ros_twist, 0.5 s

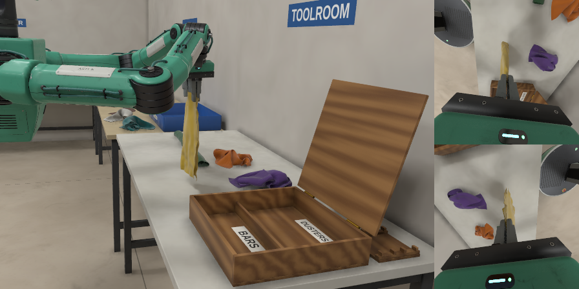R 633 -72 1191, 6 18 -98, -100 -3 -6, 3. L 628 34 1192, 7 -17 -98, 100 1 6, 4. Base. Camera 309 -1423 1378, 28 93 -24, 96 -28 4

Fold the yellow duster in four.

right_twist: {linear: {x: 0.059, y: -0.084, z: -0.018}, angular: {x: 0.00, y: 0.04, z: -0.02}}
right_gripper: {position: 0.001}
left_twist: {linear: {x: 0.063, y: -0.084, z: -0.017}, angular: {x: -0.01, y: 0.05, z: 0.00}}
left_gripper: {position: 0.006}
cmd_vel: {linear: {x: 0.000, y: 0.000}, angular: {z: 0.000}}
